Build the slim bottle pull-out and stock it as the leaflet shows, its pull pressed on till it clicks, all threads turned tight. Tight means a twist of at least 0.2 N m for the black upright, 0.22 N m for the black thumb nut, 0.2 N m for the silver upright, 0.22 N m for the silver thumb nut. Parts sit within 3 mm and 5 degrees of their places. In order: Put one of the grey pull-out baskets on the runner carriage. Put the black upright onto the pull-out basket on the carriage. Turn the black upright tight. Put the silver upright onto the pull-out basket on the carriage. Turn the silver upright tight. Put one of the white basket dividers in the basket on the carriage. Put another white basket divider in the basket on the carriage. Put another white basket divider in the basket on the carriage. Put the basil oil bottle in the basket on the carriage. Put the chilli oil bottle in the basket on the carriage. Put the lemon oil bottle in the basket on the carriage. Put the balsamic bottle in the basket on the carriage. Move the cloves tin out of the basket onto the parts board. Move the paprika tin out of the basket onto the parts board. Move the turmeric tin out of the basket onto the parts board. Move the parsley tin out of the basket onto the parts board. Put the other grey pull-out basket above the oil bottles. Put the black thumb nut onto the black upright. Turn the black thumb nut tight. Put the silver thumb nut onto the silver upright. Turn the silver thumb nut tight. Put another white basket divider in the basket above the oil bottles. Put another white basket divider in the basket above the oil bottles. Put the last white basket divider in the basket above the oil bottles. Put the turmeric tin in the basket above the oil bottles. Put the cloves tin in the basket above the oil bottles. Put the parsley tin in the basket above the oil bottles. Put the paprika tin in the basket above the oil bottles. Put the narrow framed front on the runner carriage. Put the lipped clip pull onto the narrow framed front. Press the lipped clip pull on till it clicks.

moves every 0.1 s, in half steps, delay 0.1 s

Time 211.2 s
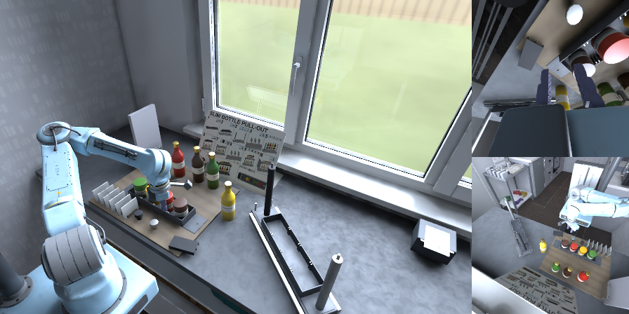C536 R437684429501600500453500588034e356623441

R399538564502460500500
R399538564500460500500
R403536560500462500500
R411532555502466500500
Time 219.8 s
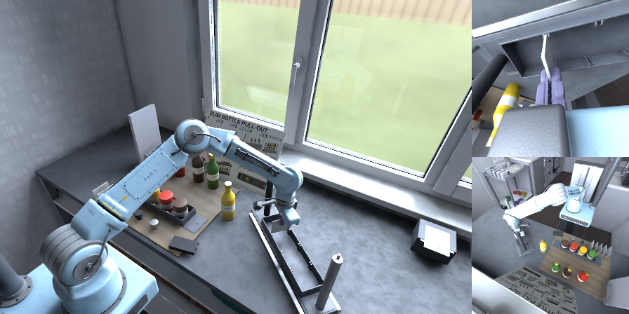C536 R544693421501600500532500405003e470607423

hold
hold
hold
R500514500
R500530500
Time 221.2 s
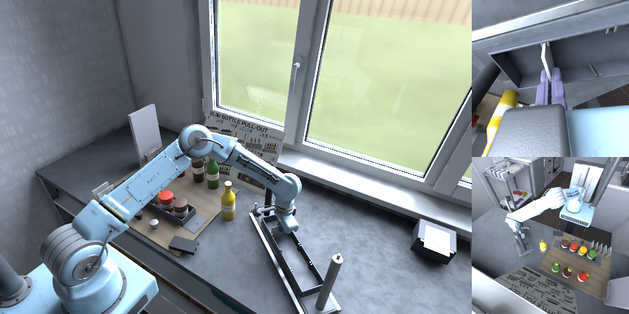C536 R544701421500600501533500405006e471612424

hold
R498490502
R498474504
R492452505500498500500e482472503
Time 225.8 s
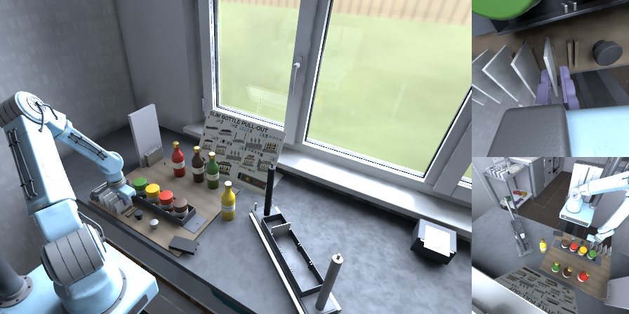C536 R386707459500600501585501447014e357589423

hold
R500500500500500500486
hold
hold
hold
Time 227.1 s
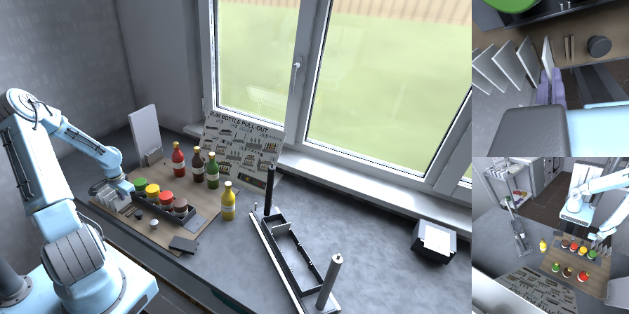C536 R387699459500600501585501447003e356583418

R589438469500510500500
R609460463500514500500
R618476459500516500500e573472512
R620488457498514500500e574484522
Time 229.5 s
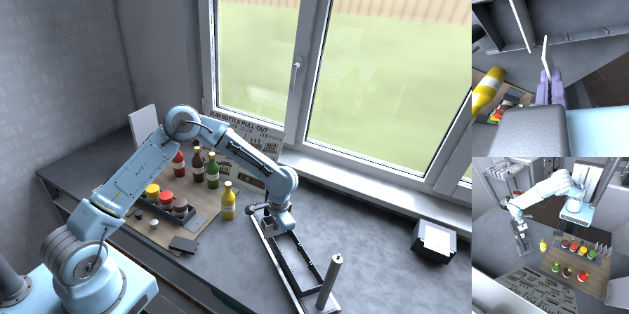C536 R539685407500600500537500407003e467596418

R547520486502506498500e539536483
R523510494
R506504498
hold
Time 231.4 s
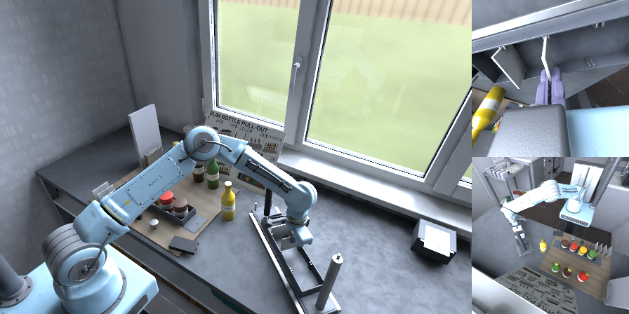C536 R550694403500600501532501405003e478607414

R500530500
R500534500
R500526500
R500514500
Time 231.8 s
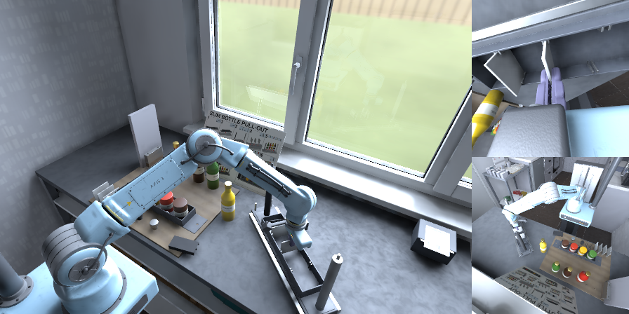C536 R551699403500600501532501405003e479610414

hold
R500500500
hold
R500500500500500500510
R500500500500500500508
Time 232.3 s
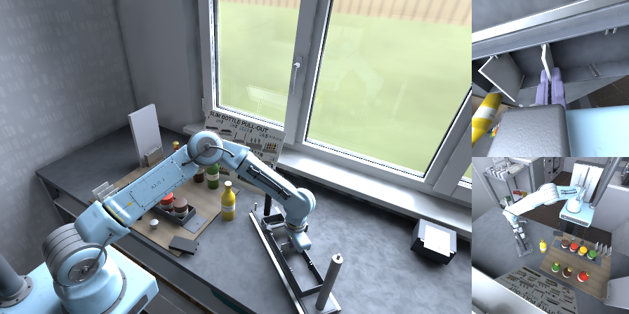C536 R550701403500600501532501405003e480611415

hold
hold
R500496500
R500480502
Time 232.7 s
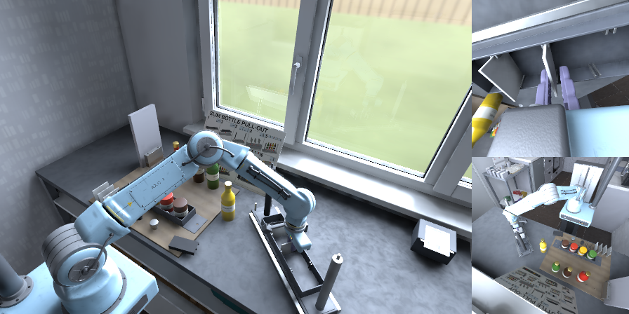C536 R550701403500600501532501405014e480611415

R496462506
R477440512500498500500
R454430518500494500500e451440516
R419454530500490500500e431440531
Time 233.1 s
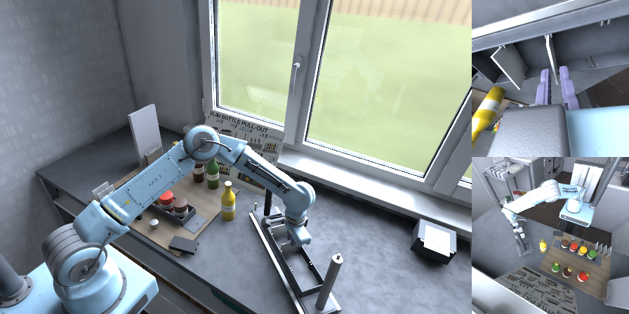C536 R549693404500600501533501405014e476605415

R390488539500488502500e417444539
R376506544500486502500
R376508542500486500500
R376508542498486500500
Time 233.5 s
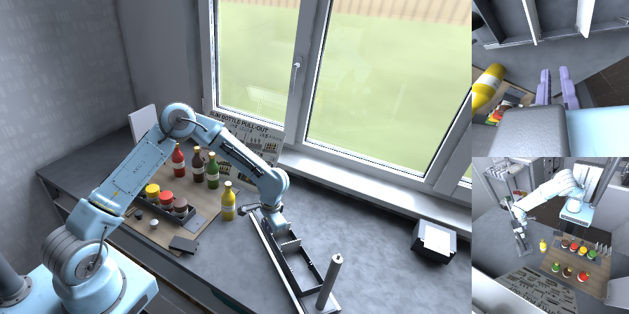C536 R527688412500600501541501409014e459592422

R374510544498486502500e410466527
R374510544500486502500e410470523
R378508542500486500500e411470515
R378508542500486500500e411472509
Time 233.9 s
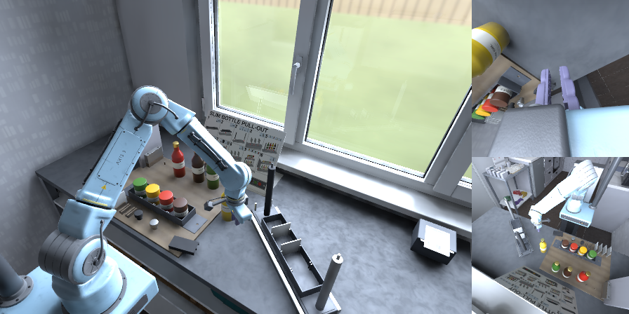C536 R499690422500600501550501413014e439583427

R376508544500486502500e409476507
R376508542500486502500
R378510542498486500500
R378510542498484500500
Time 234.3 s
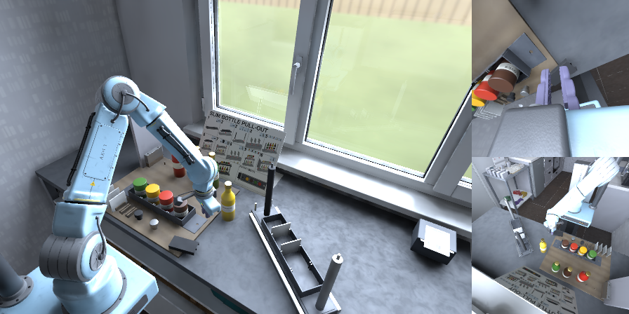C536 R475691430500600501558501418014e419578429

R378508542500486500500e408492497
R378508542500486500500e404496494
R378508544500486500500e406500490
R380508545500486502500e407504486
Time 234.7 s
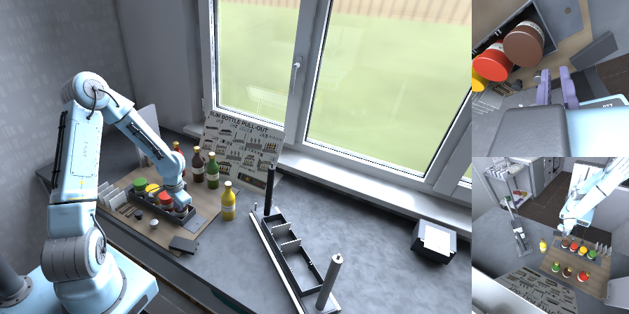C536 R444693441500600500567500426014e398576428

R378508544500486502500e407508484
R378510542500486500500e409510483
R378510544502486500500e409514479
R382508545502486500500e414520477
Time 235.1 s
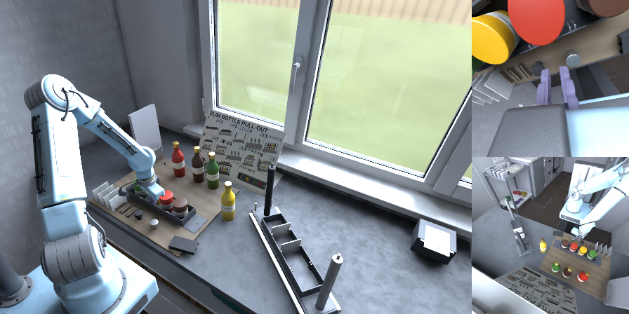C536 R417695450500600500575500434014e377577425

R380508545500486500500e418522475
R386508541500486500500e426524476
R397508538500488502500e435526479
R421506530500492502500
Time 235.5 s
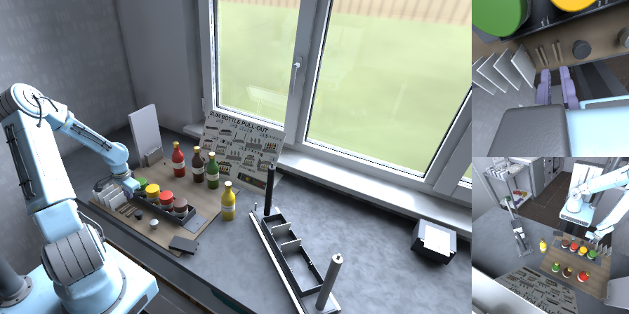C536 R390697460500600500582500442014e359582419

R448504520500494500500
R475502510
hold
hold
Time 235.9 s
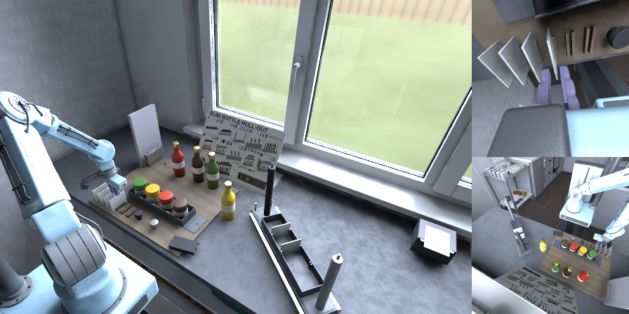C536 R378698464500600500584500446014e351586417

hold
hold
hold
hold
R500516500
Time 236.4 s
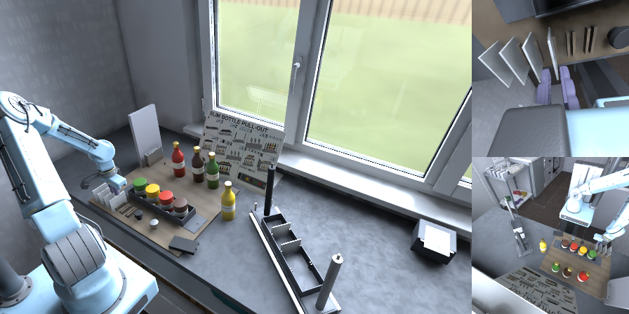C536 R378698464499600500584501446014e351586417

R500532502
R502538502
R502532498
R502522496
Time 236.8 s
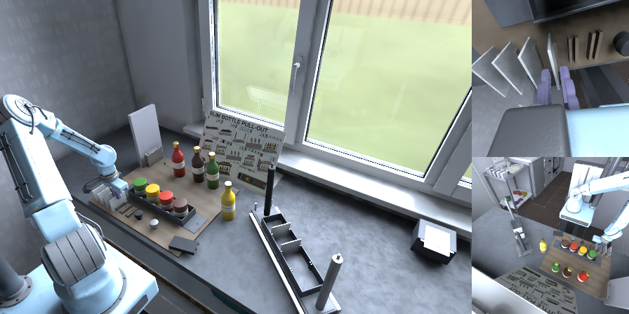C536 R378705465499600500584501446014e352589420

R504512496
R504506496
hold
hold
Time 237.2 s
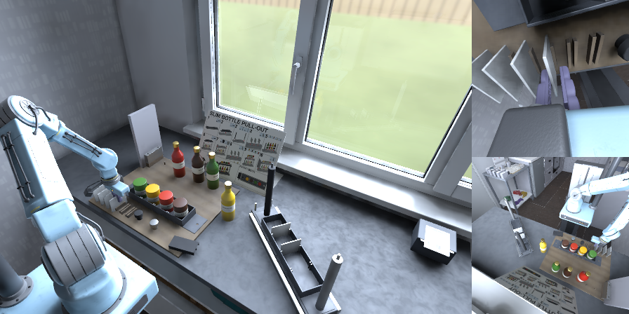C536 R379707464499600500584501446014e352591422

hold
R500500500500500500486
hold
hold
hold
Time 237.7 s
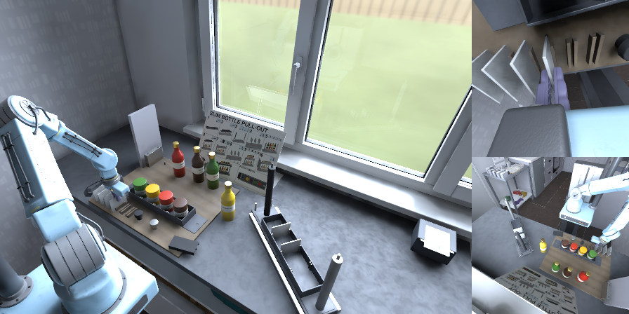C536 R379707464499600500584501446004e352591422

hold
hold
R500490500
R500474502
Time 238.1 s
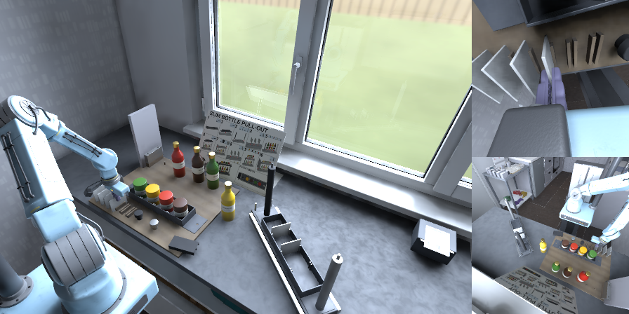C536 R379707464499600500584501446003e352591422

R502452500
R508430497e505454462
R533426485500504500500e519446463
R571440468500508500500e542446477
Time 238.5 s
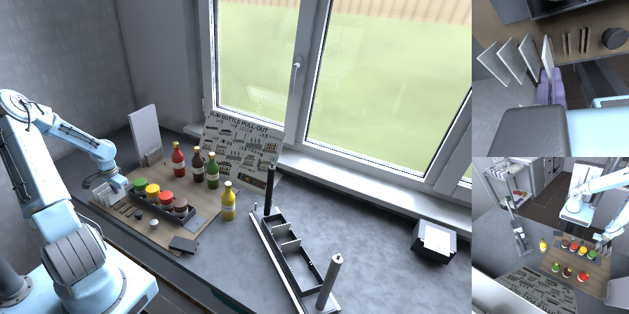C536 R380695463499600500584501446003e353584416

R600458456500510500500e561450493
R608472451500512500500e568458501
R610478449500512500500e570466506
R612480449498512500500e572472506
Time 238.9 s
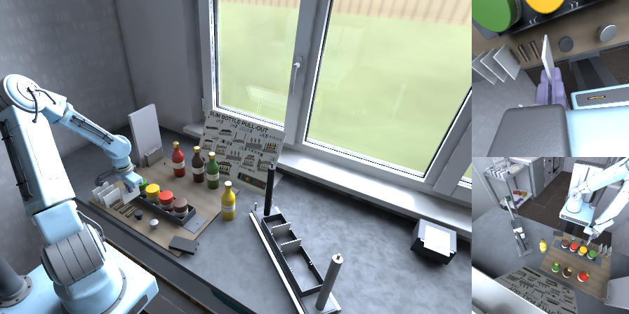C536 R402686454499600501579501439003e365573414

R610486449498512500500e575478510
R610492449500512500500e579484514
R610496451500512500500e579488516
R610498451500514500500e583494517
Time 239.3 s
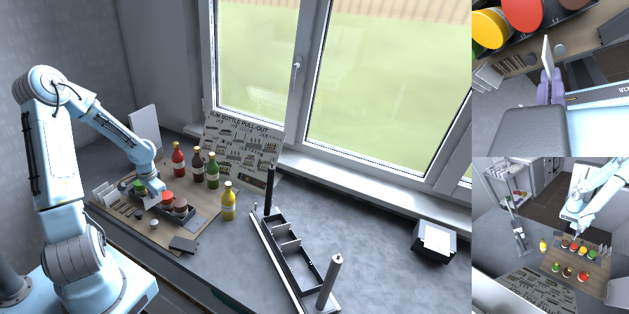C536 R427683442499600501573501432003e382568416

R612498451500514500500e585498515
R610498451500512500500
R610498451498512500500
R614496449498512500500
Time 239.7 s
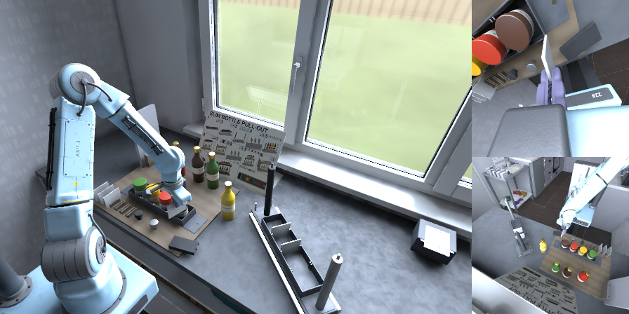C536 R452683431499600501566501425003e401567419

R612498451500512498500e584512507
R612498451500512498500e584518507
R612498451500512500500e586520503
R614498449500514500500e589524497
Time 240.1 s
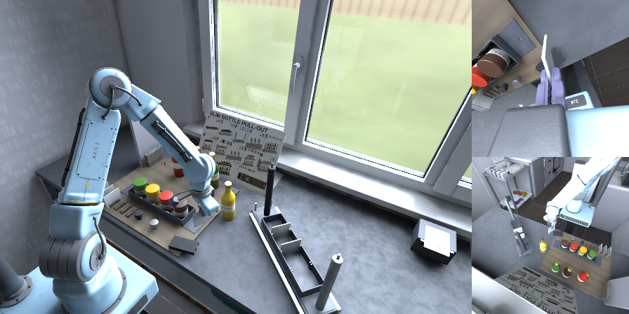C536 R478682420499600500559501419003e421570420

R612498451500514500500e587526495
R612498451500512498500e585530493
R612498451500512498500e585532489
R612498451500512500500e586536483
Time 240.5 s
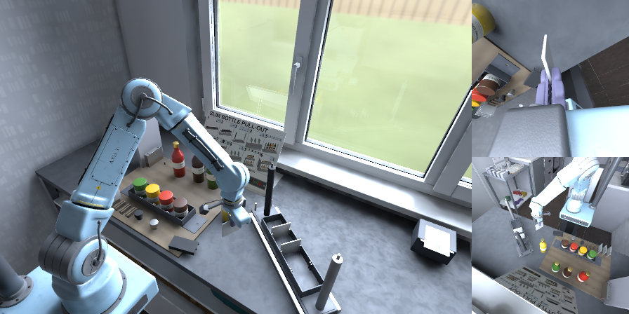C536 R503682409500600500551501414003e440576419

R612498451500512500500e584540479
R612498451500514498500e582542477
R614500449500514498500e587548471
R614508449500512498500e587556467
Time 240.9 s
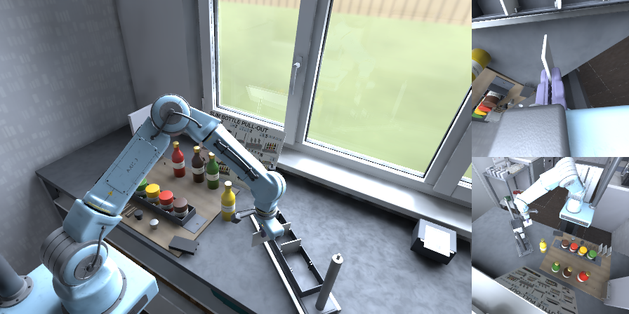C536 R528681398500600500542500409003e459585415

R606520452500512500500e583562465
R596530458500510500500e577566464
R577534468500508498500
R554528478502506498500
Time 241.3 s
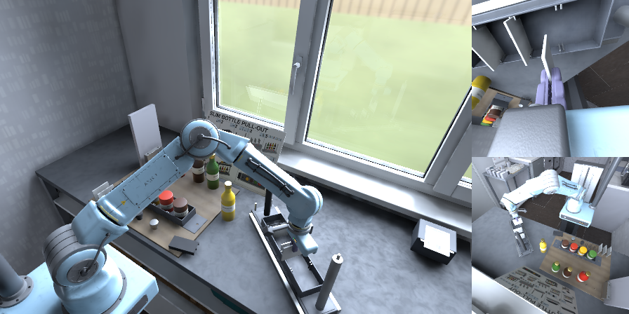C536 R551686387499600500535500406003e478598407

R531516488502504498500
R512506495
R502502500
hold
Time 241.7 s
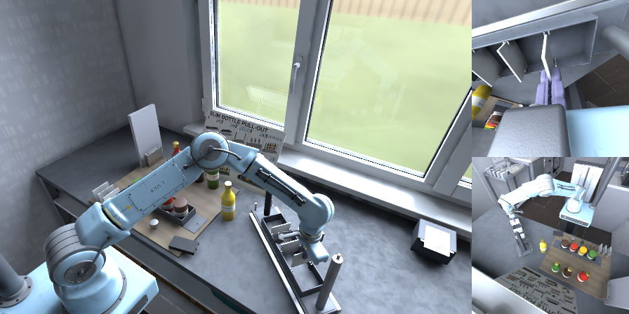C536 R556690385500600501533501405003e484605403

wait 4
R500506500
R500510500
R500512500
R500512500
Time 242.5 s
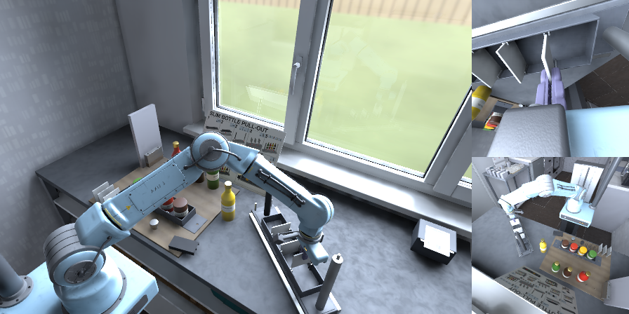C536 R556691385500600501533501405003e485605403

R500514500
R500512500
R500508500
hold
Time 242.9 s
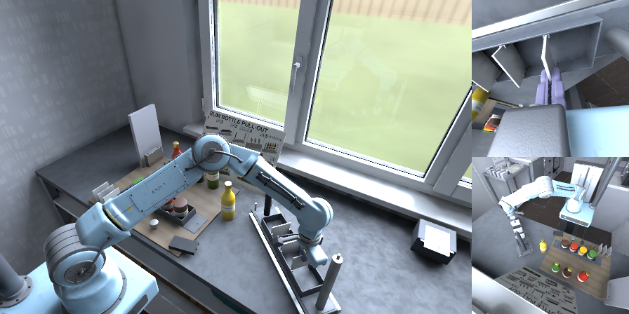C536 R556693385500600501533501405003e485607403

hold
hold
R500514500
R500530500
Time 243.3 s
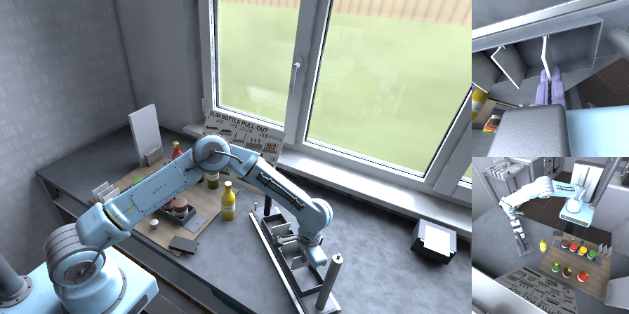C536 R557694385500600501533501405003e486607403

R500534500
R500526500
R500516502
hold
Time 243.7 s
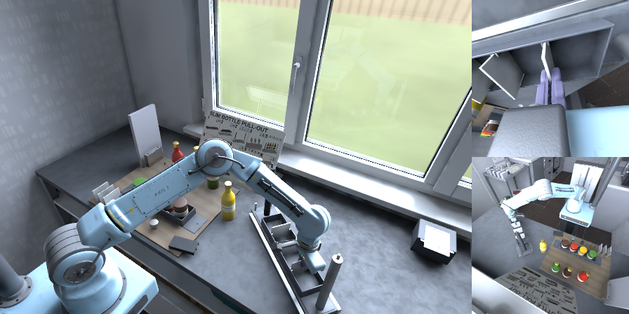C536 R557700385500600501533501405003e487610403

R500500500
hold
R500500500500500500510
R500500500500500500508
hold
